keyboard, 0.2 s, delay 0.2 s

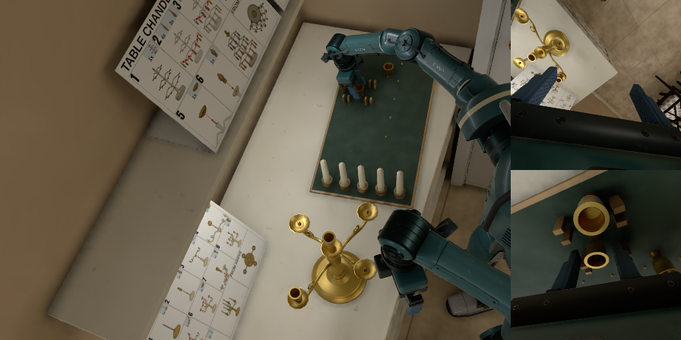R 20 1576 1175, 24 96 -11, 40 0 92, 48. L 52 1045 341, 0 100 0, 22 0 -98, 110. Base. Camera 1626, -18 85 49, 98 21 0

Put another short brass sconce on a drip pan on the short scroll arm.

R> x43
